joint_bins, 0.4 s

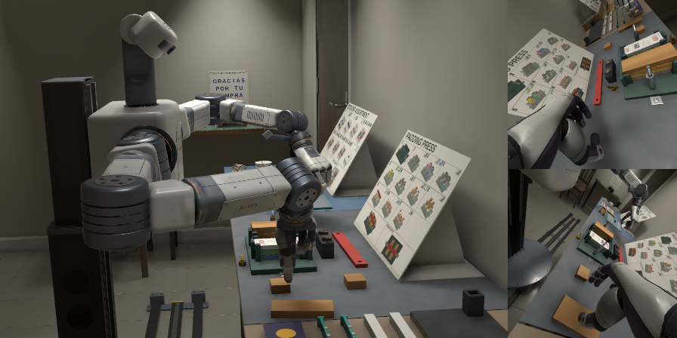R joints 97 94 -99 126 120 -66 -58, 345 -304 883, 0 1 -100, 12 99 1, 58, tips 15 10 124, 24 83 126, 6 83 126, -10 40 66, -22 39 60. L joints 98 70 -101 117 101 -50 -16, 475 217 888, 0 -1 -100, -50 86 0, 17, tips 17 -24 106, 17 -70 108, 6 -43 75, -10 -41 66, -21 -39 60. Torso joints 589. Base. Camera 213 -1449 1328, 6 98 -21, 100 -7 -3

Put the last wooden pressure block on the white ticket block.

116 131 119 120 125 139 110 155 128 128 128 128 128 128 128 128 128 128 128 128 128 128 128 128 128 128 128 128 128 128 45 128 128 128 128 128 128 128 128 128 128 128 128 128 128 128 128 128 128 128
